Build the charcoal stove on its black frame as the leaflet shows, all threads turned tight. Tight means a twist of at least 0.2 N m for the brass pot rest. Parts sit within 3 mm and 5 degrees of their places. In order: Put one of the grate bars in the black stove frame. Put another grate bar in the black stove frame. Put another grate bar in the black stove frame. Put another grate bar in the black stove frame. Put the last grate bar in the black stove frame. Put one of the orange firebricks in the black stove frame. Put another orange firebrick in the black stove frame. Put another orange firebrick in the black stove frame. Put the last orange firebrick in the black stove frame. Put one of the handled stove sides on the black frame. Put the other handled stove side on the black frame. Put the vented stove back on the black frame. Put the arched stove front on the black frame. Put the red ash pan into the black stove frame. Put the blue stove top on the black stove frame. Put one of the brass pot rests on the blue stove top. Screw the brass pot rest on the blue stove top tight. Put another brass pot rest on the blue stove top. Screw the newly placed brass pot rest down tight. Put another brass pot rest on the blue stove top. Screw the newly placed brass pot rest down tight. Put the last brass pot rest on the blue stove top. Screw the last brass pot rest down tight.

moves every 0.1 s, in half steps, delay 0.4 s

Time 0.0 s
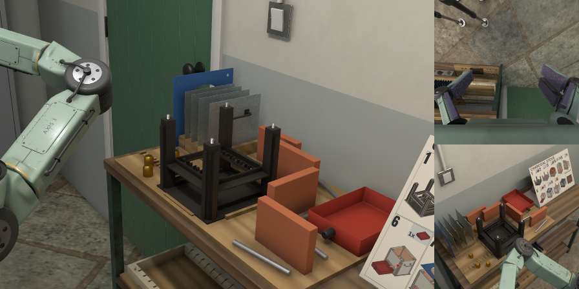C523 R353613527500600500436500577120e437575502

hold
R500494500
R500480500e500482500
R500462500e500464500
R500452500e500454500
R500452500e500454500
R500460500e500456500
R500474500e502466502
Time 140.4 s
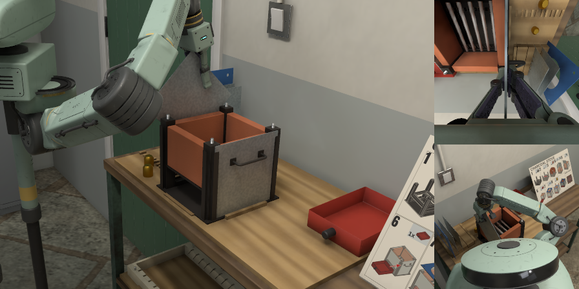C523 R496581545525595517441501580001e464567458

R508480503
hold
hold
hold
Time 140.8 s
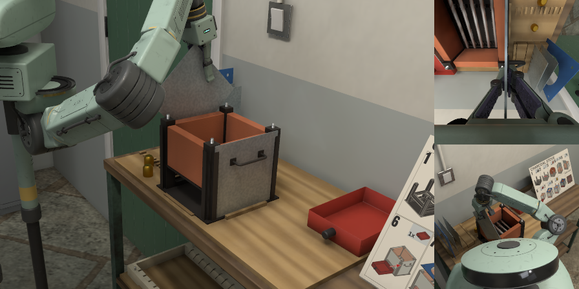C523 R498577546524596517441501580001e465564460

R498498500500500502500
hold
hold
hold
R495494520
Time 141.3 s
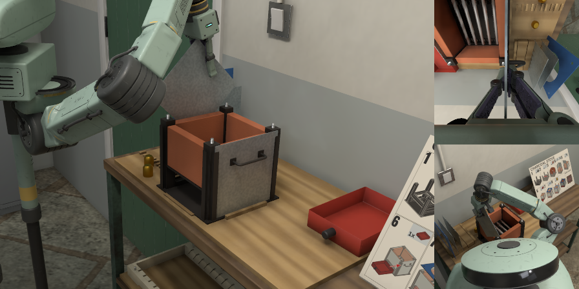C523 R499574547525595517441501581001e465563462

R493492543500500500500
R500498556504500496500
R510508553507500489500
R517518539513500483500
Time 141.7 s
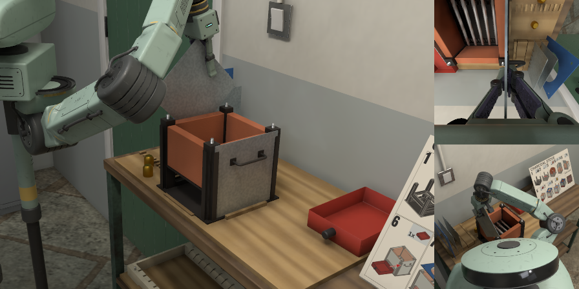C523 R499574547525595517441501581001e465563462

R518522527519500479500e496526474
R518524523520500475500
R520524527520500473500
R520526535520500473500
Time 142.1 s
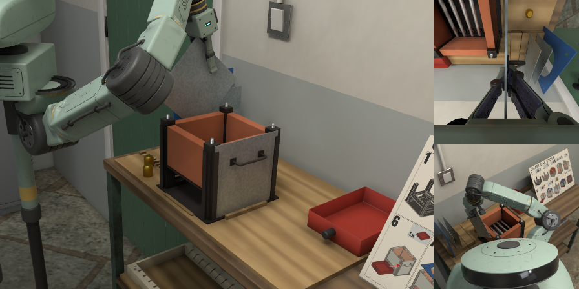C523 R500575558530593520441501581001e468560467

R523530539522500472500
R523532539522500472500
R522530535522498472500
R518524529520498473500
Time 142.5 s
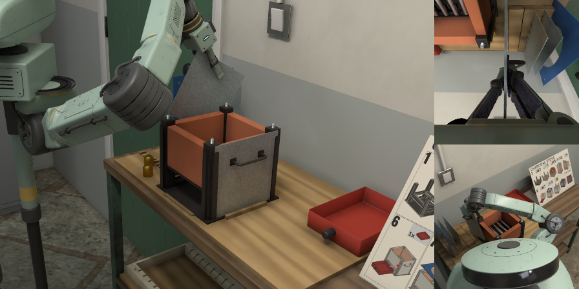C523 R504581564547582533442500581001e468566462

R516516527520500473500
R516518527518500475500
R514524525515498481500
R511526517509498489500
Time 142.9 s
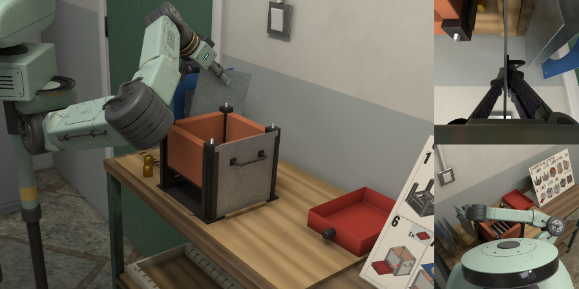C523 R509588572562564545441500581001e469574458

R509524509506500494500
R504512504
R500504502
hold
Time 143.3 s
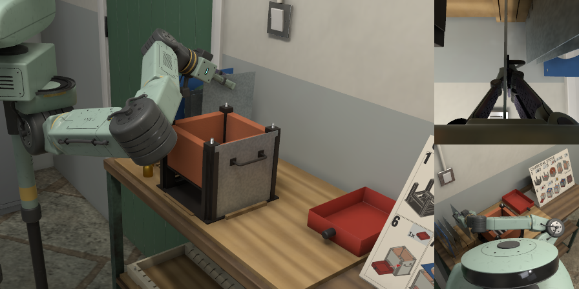C523 R512593578571548552441499581001e471581457

hold
hold
R500498498
hold
hold
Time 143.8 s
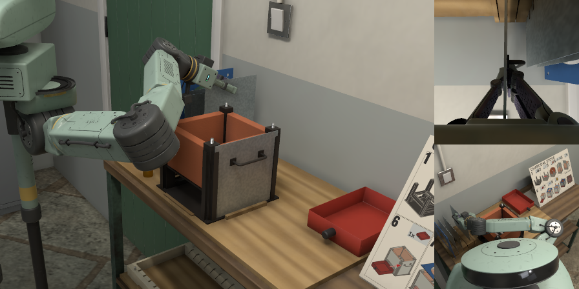C523 R513595579572546553441499581001e472584458

hold
R500510500
R500522500
R498524500
R498514500
R498510500
R500508500
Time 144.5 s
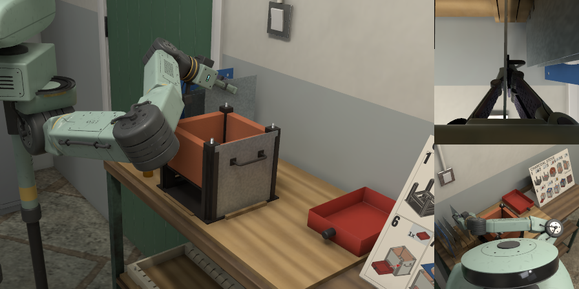C523 R513596579572546553441499581001e472584457

R500508498502500500500
hold
hold
R498504500
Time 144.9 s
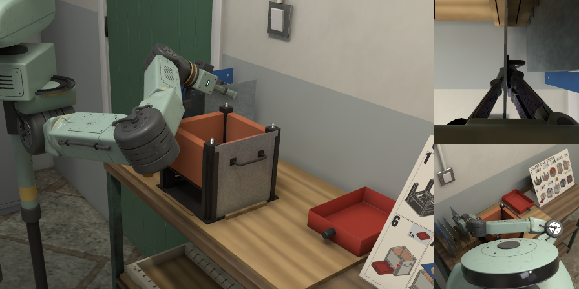C523 R513599579572546553441500581001e472585457

R500502500500500500510
R500502500500500500504
hold
hold
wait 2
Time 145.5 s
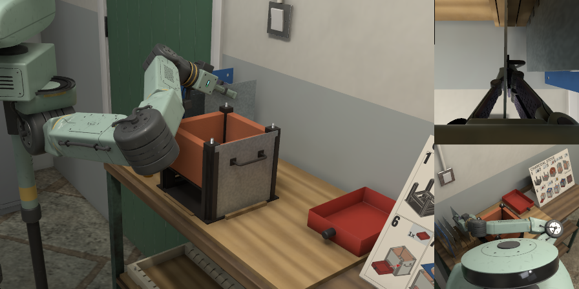C523 R513599579572546553441499581001e472586457

hold
R500500500494500506500
R502496500489500515500
R502490500484500523500e508460526
R500486500480500529500
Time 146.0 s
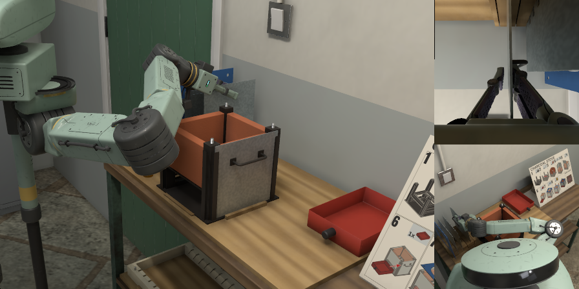C523 R513599579572545553441499581010e472586457

R500484500476500532500
R500484500476500530500
R500484500478500530500
R500484500478500530500e528480552
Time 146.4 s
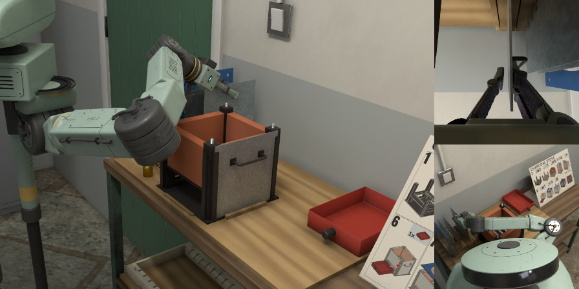C523 R514598578567556549441499581010e473581459

R500484500478500532500e538496560
R500486502476500532500e532488562
R500488500478500530500e520476557
R498488500480502525500e513476549
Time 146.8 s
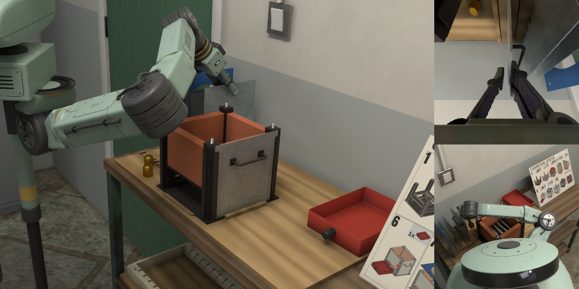C523 R514595578552577538441500581010e475571468

R500490498485502517500
R500494500491500511500
R500496500496500506500
R500498500498500502500
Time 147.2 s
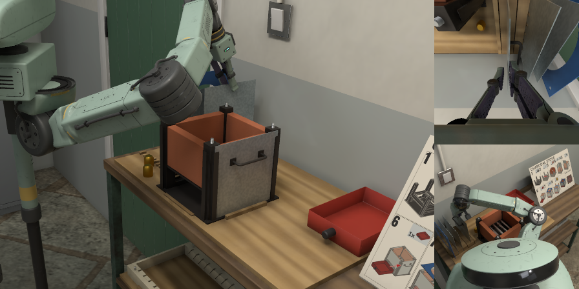C523 R513592579533591525441499581010e481568480

hold
hold
hold
hold
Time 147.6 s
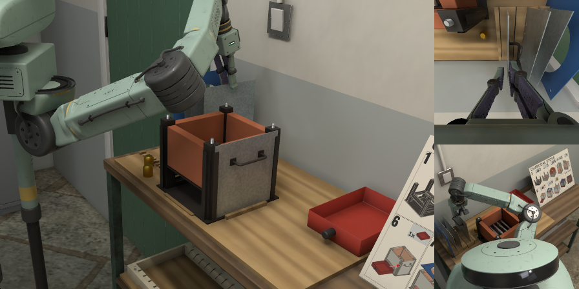C523 R513590578523596518441500581010e483566485

R502502502
hold
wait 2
R500500500500500500490
hold
